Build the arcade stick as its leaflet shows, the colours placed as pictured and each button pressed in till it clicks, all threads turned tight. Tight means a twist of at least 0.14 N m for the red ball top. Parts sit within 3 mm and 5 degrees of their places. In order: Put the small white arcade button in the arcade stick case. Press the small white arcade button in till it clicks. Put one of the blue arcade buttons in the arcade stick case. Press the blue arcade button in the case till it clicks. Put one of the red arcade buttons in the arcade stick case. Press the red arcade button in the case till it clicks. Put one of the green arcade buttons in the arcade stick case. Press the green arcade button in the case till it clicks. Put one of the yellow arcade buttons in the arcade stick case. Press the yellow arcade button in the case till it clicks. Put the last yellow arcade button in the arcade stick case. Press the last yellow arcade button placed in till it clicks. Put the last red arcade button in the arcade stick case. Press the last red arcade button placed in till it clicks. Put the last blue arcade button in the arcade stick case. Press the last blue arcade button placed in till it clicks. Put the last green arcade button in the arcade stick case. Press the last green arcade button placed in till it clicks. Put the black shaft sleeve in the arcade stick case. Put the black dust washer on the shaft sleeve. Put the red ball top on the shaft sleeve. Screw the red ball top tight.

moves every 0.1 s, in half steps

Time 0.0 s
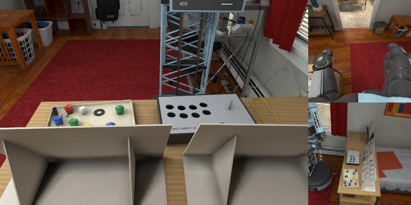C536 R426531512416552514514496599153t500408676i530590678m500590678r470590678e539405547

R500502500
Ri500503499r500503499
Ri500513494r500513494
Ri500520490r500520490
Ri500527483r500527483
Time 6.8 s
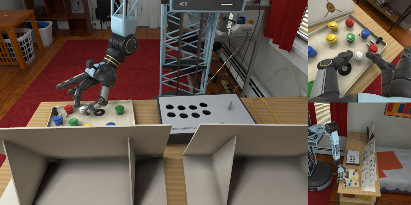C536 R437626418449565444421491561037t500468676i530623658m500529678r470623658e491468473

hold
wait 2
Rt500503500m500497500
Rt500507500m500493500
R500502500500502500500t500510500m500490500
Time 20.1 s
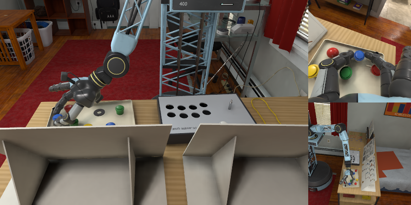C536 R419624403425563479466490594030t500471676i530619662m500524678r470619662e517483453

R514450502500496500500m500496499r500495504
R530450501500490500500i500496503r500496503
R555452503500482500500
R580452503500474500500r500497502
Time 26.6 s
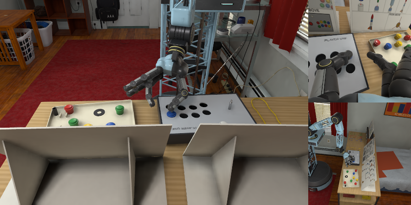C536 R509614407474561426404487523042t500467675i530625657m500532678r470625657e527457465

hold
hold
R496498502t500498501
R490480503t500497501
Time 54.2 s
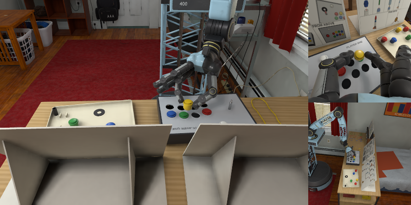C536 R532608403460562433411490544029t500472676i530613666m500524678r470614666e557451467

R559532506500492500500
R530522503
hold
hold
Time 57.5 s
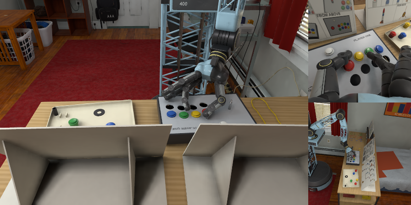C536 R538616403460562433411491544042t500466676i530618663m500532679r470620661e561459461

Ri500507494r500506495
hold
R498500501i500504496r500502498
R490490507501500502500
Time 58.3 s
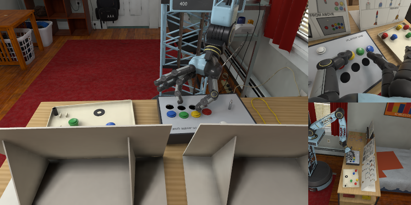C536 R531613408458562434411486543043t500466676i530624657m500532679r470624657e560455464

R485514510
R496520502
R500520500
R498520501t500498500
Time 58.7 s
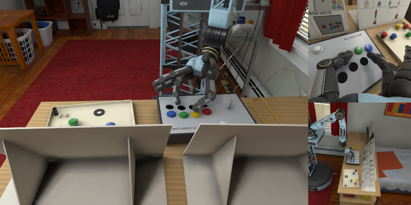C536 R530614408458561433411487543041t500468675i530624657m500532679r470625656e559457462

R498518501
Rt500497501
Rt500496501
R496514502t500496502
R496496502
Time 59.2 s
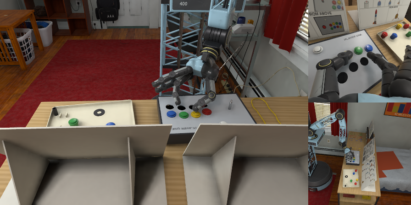C536 R530614408458561433411488544041t500468675i530624657m500532679r470625657e559458462

R488476499t500495502
R463462489504490503500t500497501
R435460481503482501500t500501500
R412468477502476499500
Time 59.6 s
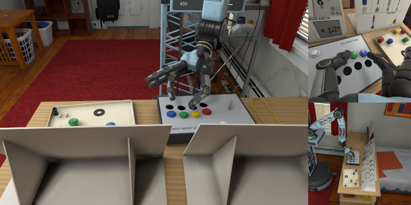C536 R523608406462562432409485538045t500464677i530624657m500532679r470625657e552451467

R407474475503472496500
R405478476501472497500
R402484475501474497500
R404490474501474497500
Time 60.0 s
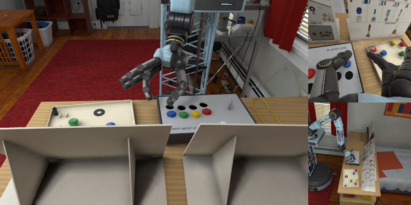C536 R504603400476563427403486520044t500465676i530624657m500532679r470625657e529447473

R404494474501476497500
R402496473501476497500e395502539
R403500472501476497500e393508540
R404504474501476497500e388514545
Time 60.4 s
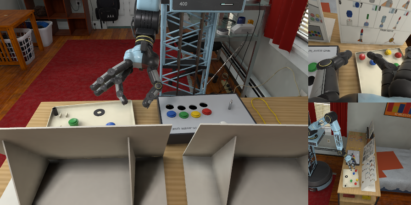C536 R485602394489564424401487503044t500465676i530624657m500532679r470625657e507448479

R405508476500476496500e388524545
R412516477500476496500e393532545
R417518477501478497500
R420524480501478497500
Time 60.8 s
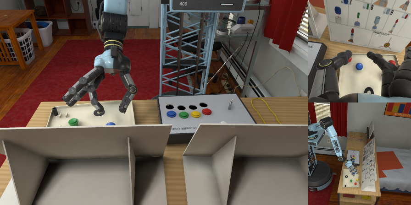C536 R467604389503565424402489487044t500465676i530624657m500532679r470625657e486456487

R422528479499478498500e422550523
R419534478499478498500e456554493
R416544475501476497500e472568471
R416554475501474497500e470584471
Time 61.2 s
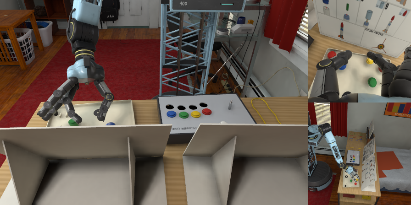C536 R450611384516565426405490470044t500465676i530624657m500532679r470625657e474469486

R426552481501478497500e469580478
R446538487500484500500
R476518492
hold
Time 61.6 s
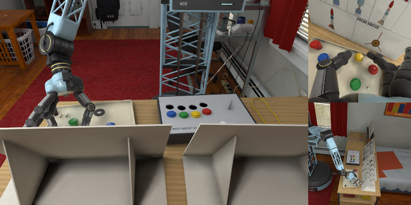C536 R439619381526565429409491459044t500465676i530624657m500532679r470625657e469483482

R500502500500500500500
hold
hold
hold
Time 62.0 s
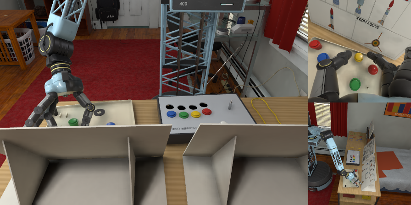C536 R439619381526565429409491459044t500465676i530624657m500532679r470625657e469483482

hold
R499516498
R498532496
R498540496
R499532498
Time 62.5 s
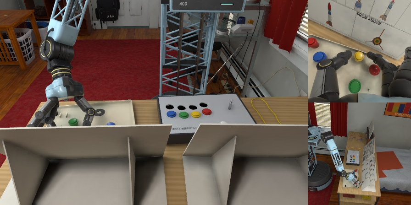C536 R438624381526566429409492458044t500465676i530624657m500532679r470625657e468487481

R500520500
hold
R500502500500502500500
hold
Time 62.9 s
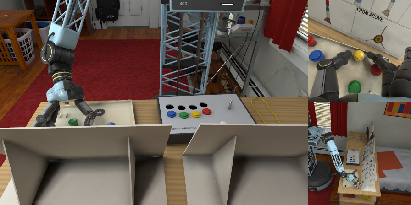C536 R438626381526565429409491459044t500465676i530624657m500532679r470625657e467489480

hold
Rt500503499m500497499
Rt500506499m500493499
R501502502500502500500t500510500m500491500
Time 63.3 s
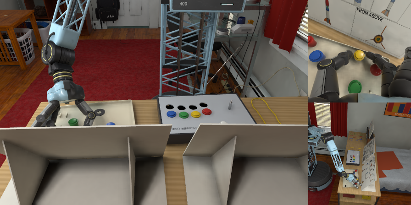C536 R438626381526566429409491459036t500469676i530624657m500528678r470625657e468489480

Rt500511500m500489500
Rt500502500m500499500
R500498500500502500500t500500499i500497503m500496498r500496504
R500482500i500495505r500493506
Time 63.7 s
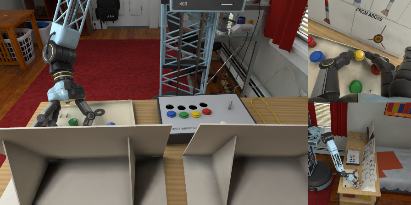C536 R438626381525565429408492461030t500472676i530623658m500525678r470623658e468488481

R500462500t500505499i500493506m500492498r500493506
R510450506500502500500i500493506m500494499e513446516
R526450512500506500500i500496503r500495503
R551448521500512500500i500497502r500496503
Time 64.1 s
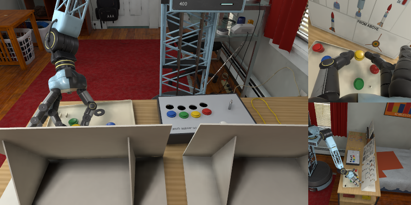C536 R442615382522565427407491464029t500473676i530616664m500525678r470615664e470479483

R573448530500518500500r500495503
R585454536500522500500t500504499i500497502r500496503
R586462537500522500500i500496503e537418533
R588474537500520500500
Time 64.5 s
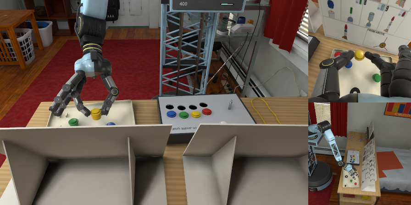C536 R459606390510565425403491479029t500473676i530612667m500525678r470611667e477461489

R590482537500518500500
R596492539502518499500
R598498540502520499500
R599502542500520500500e596460468
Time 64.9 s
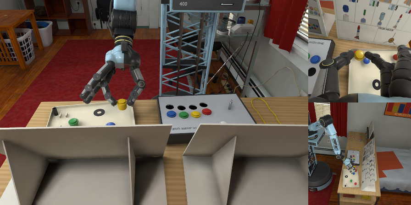C536 R479603399500566424401491493029t500473676i530611668m500525678r470611668e492451487

R601506541500520500500e598470464
R600514539500522500500e596480463
R600520539500522500500e596490463
R598524540500522500500e597498461
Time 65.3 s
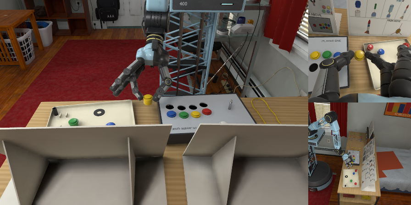C536 R499606408488566425401492508029t500473676i530611668m500525678r470611668e511447478

R598528538500522500500
R585530531498520501500
R566528525498516501500
R541520515500510500500
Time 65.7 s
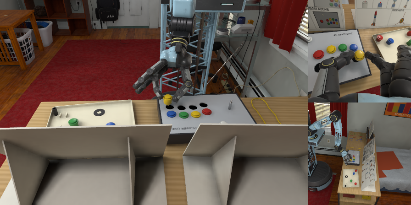C536 R515611415478565427403491521029t500473676i530611668m500525678r470611668e527451469

hold
hold
R499502498
hold
hold
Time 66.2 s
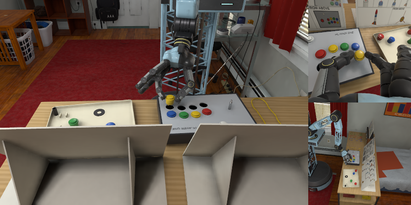C536 R516611415478565428403491522029t500473676i530611668m500525678r470611668e529452468

R500502500
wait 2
R502504499
R504508498
R501514497
R498516496
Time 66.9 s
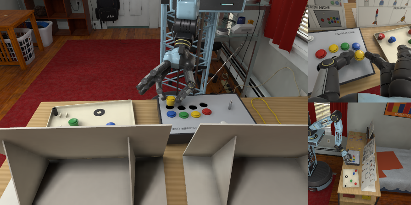C536 R517613415478565428403491522029t500473676i530611668m500525678r470611668e529453467

R496520497
R498520496
R499516498
hold
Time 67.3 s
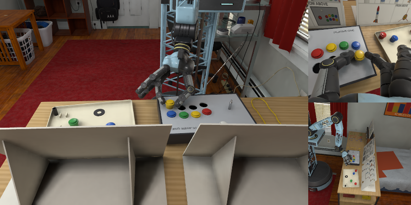C536 R516616414478565428403491522029t500473676i530611668m500525678r470611668e529456465

hold
hold
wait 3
Rt500502499m500497499
R500502500500502500500t500501500m500499500
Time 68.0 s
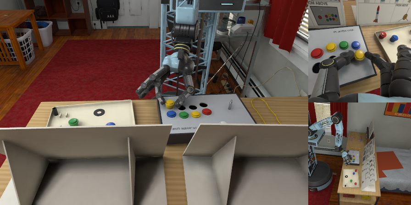C536 R516616414478565428403491522030t500472676i530611668m500525678r470611668e529456465

Rt500499500m500501500
R500502500500502500500
Rt500499500m500501500
R500502500500502500500t500498500m500501500
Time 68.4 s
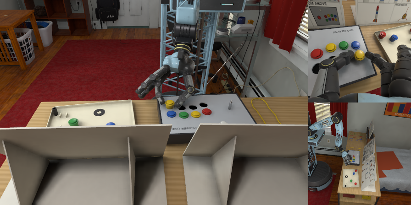C536 R516616414477565428403491523033t500471676i530611668m500527679r470611668e529456465

Rt500494500i500501499m500505500r500501499
R500502500500502500500i500507495m500506500r500507495
Ri500510492m500504499r500510492
Ri500510492r500510492
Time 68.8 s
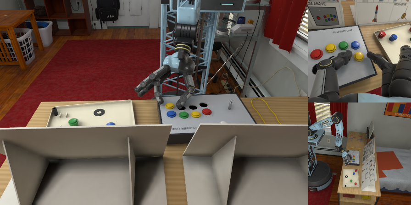C536 R516616414476565428403491524043t500466676i530618662m500532678r470618662e530456465

Ri500507494r500507494
hold
R498500501i500503498r500503498
R491488504500500504500
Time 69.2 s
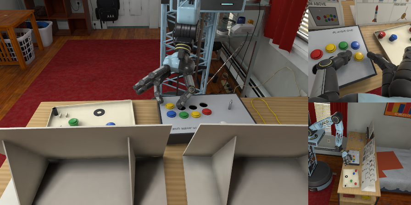C536 R516616414476565428403491524043t500466676i530624657m500532678r470625657e530456465

R479478508501500506500
R465482515502500508500
R456494520504500507500
R467506514
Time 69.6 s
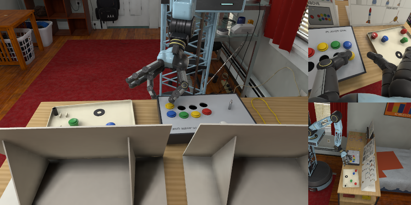C536 R508612417473565429404486524043t500466676i530625657m500532678r470625657e529453468

R486514507
R496520502e507510492
R500520500e509510491
R498520501501500502500e505508493
